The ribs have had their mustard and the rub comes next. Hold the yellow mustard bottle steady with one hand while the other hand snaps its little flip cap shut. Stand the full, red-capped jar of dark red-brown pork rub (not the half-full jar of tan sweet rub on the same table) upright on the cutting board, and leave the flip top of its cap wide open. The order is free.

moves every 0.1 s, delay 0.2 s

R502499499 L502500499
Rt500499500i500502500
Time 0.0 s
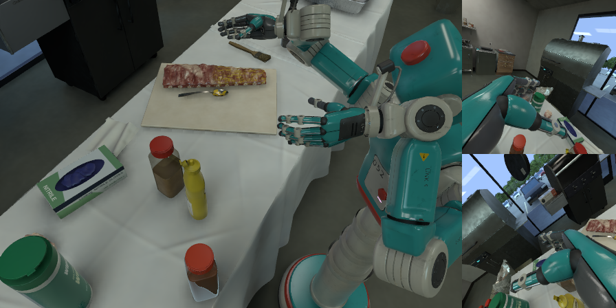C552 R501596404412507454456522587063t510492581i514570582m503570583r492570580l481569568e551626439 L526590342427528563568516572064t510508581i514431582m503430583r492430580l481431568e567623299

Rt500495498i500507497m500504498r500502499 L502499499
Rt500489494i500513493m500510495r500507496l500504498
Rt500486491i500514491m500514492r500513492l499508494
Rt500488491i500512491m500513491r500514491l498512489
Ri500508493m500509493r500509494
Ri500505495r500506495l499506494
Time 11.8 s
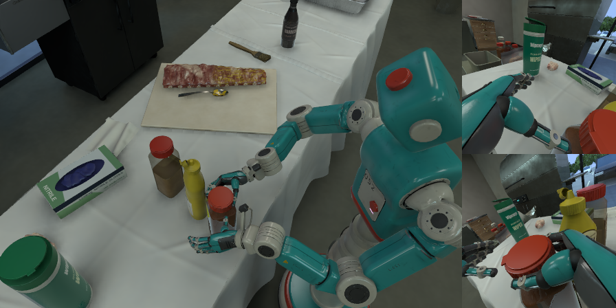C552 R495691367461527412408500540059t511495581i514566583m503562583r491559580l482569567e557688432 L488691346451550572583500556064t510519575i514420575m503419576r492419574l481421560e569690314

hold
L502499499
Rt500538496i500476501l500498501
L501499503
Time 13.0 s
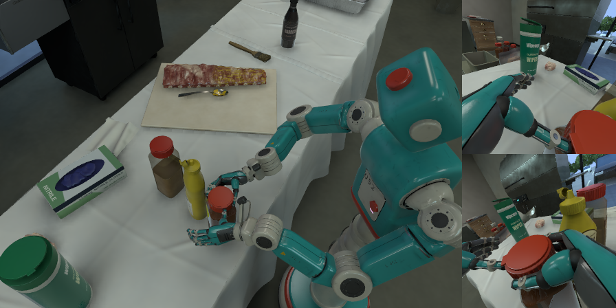C552 R495691367462527412408500540059t511495581i514566583m503562583r492559580l482569567e557688432 L487689351451550572583500556064t509519575i514420575m503419576r492419574l481421560e567689317

L502491499e496494497
L502492500t504501499e496494496
Lt504501499
L501499499t501501500
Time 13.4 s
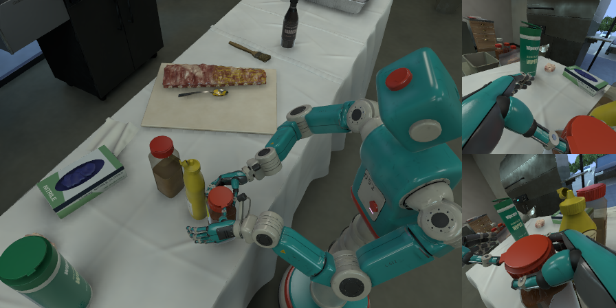C552 R495691367462527412408500540059t510495581i514566583m503562583r492559580l482569567e557688432 L487686351451550572583500556064t509518575i514420575m503419576r492419574l481421560e566687316

hold
Lt499500500
L501496502499500500500
Rt499538496i500476501 L500492506498500499500
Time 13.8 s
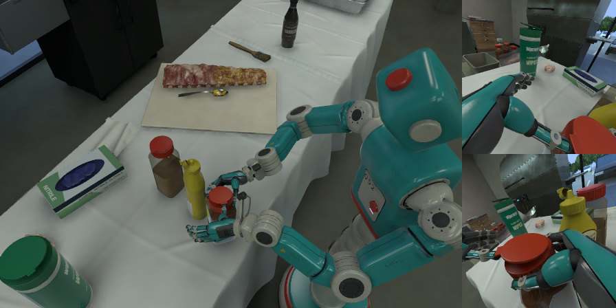C552 R495691367462527412408500540059t510495581i514566583m503562583r492559580l482569567e557688432 L487685351451550572583500556064t510519575i514420575m503419576r492419574l481421560e565687316

R501500499t499520501i500488502m500494500r500498500 L499488510497500499500
Rt501500500i499500500m500499500r500499500 L498486513496500498500
Rt500498500i500502499m500502500r500502500l500502499 L497486514496500497500
Rt500496499i500504498m500504500r500504500l500504497 L498488513497500498500
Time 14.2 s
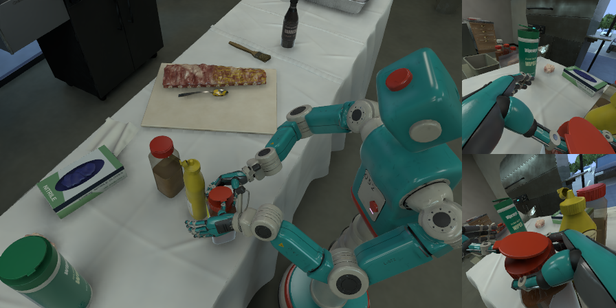C552 R495691367462527412408500540060t511494581i514566583m503563583r492559580l482569567e557688432 L486682354452553570583501556064t510519575i514420575m503419576r492419574l481421560e562684319

Rt499494497i500513493m500514496r500513498l499510492 L498490512497500498500
Rt501491494i500516490m500515494r500516496 L498491511497500498500e491485508
R502499502t499492494i500515489r500513496l500504497 L499493511497500498500e492485506
R505499508t499497498i500503497m500504498r500508497l501499501 L499495510497500498500e493486507
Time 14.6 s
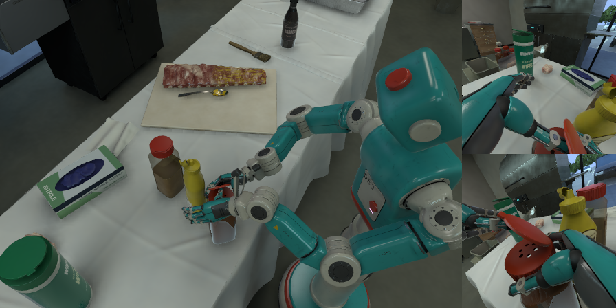C552 R495691367462527412408500540063t510487579i513574580m503572581r492568579l481576561e557688432 L484678360454559567583500556064t510519575i514420575m503419576r492419574l481421560e558678323

R509499514t499501501i500497502 L499496511497500498500e493486509
R512498520 L499497511496500498500e494486509
R514498523 L499499510496500497500e494486510
R514499524 L499500510497500497500e495487511
